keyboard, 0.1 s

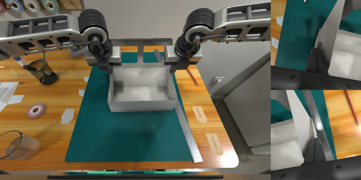R 155 339 347, 1 96 28, 100 -1 1, 0. L -106 339 341, -3 96 28, 100 2 4, 0. Base. Head 0 54. Camera 1214, 0 81 58, 100 0 0

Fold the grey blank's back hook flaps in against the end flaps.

R> s6 i3 L> s6 i3
